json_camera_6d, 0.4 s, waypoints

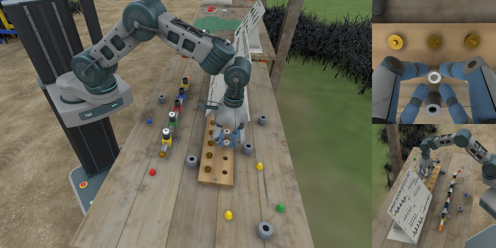R 146 55 757, 1 76 65, 82 -38 43, 31, tips 0 -25 157, 25 0 157, 0 25 157, -25 0 157. Base. Camera 588, -2 -76 -65
{"arm": {"position": [0.146, 0.055, 0.757], "rotation": [-0.575, -0.529, 0.625, 0.818, -0.379, 0.432], "gripper": 0.031, "thumb": [0.000, -0.025, 0.157], "index": [0.025, 0.000, 0.157], "middle": [0.000, 0.025, 0.157], "ring": [-0.025, 0.000, 0.157]}, "base": [0.000, 0.000, 0.000]}

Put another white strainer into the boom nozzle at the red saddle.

{"arm": {"position": [0.147, 0.062, 0.762], "rotation": [-0.575, -0.525, 0.628, 0.818, -0.383, 0.430], "gripper": 0.030, "thumb": [0.000, -0.023, 0.157], "index": [0.023, 0.000, 0.157], "middle": [0.000, 0.023, 0.157], "ring": [-0.023, 0.000, 0.157]}, "base": [0.000, 0.000, 0.000]}
